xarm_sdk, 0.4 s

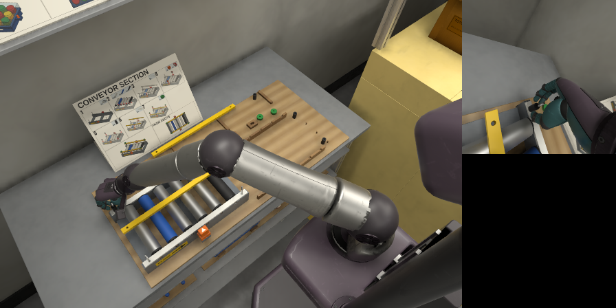R 629 442 109, 7 3 -100, 70 72 6, 21, tips 15 29 124, 24 65 125, 6 65 125, -10 41 65, -21 39 59. Base. Camera 8 420 1130, 44 -33 -83, -61 -79 -1
arm.set_servo_cartesian([629.3, 441.8, 109.3, 176.3, 1.7, 135.7])
arm.set_gripper_position(185)
arm.move_thumb(15.1, 28.9, 124.3)
arm.move_index(23.7, 64.7, 125.2)
arm.move_middle(6.4, 64.9, 125.4)
arm.move_ring(-10.3, 40.6, 65.5)
arm.move_little(-21.3, 39.4, 59.2)
base.move(0.0, 0.0, 0.0)

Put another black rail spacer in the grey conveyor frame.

arm.set_servo_cartesian([631.4, 430.7, 177.4, 176.3, 1.7, 133.3])
arm.move_thumb(15.2, 29.1, 124.3)
arm.move_index(23.7, 64.9, 125.9)
arm.move_middle(6.4, 64.8, 125.4)
arm.move_ring(-10.3, 40.1, 65.6)
arm.move_little(-20.9, 39.5, 59.1)
base.move(-0.2, 0.2, 0.0)
